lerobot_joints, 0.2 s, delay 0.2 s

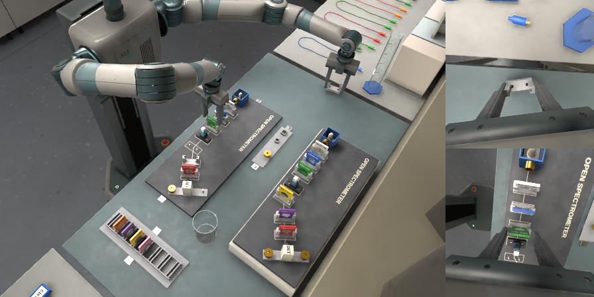R joints 117 -1 -117 116 -74 55 15, 418 81 76, 1 -1 -100, 100 1 1, 62. L joints 79 51 -78 49 82 -88 -80, 703 597 12, -1 0 -100, 98 21 -1, 64. Torso joints 750. Base. Camera 1043 -646 1243, -35 45 -82, 78 62 0
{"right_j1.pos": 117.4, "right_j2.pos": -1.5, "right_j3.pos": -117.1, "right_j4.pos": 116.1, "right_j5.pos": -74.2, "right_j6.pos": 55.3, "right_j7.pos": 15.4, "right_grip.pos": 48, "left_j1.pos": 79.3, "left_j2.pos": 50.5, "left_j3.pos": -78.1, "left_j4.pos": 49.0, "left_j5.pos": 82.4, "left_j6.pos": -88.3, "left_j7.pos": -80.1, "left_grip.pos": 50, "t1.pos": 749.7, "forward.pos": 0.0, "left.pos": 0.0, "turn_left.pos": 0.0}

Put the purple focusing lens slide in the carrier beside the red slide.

{"right_j1.pos": 120.3, "right_j2.pos": 9.2, "right_j3.pos": -114.8, "right_j4.pos": 122.1, "right_j5.pos": -72.3, "right_j6.pos": 59.9, "right_j7.pos": -2.2, "right_grip.pos": 48, "left_j1.pos": 87.6, "left_j2.pos": 53.2, "left_j3.pos": -79.9, "left_j4.pos": 57.7, "left_j5.pos": 84.3, "left_j6.pos": -96.1, "left_j7.pos": -74.0, "left_grip.pos": 45, "t1.pos": 748.1, "forward.pos": -0.1, "left.pos": -0.1, "turn_left.pos": 0.0}
